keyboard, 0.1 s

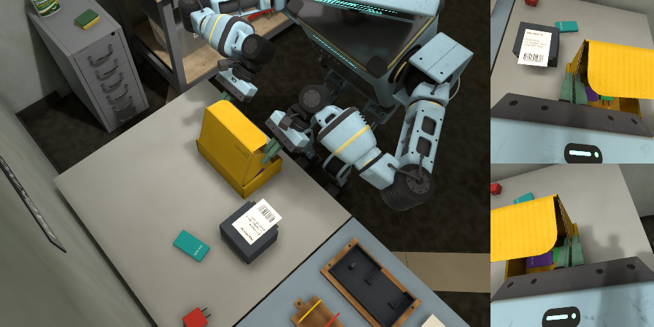R -80 967 691, -54 67 -50, -69 -1 73, 2. L 49 961 535, -59 68 -44, -57 2 82, 2. Base. Camera 1116, 0 88 47, 100 0 0

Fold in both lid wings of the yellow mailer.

R> d4 f5 w2 k3 e1 j3 x2 L> d2 f6 w3 k2 q1 j3 x2
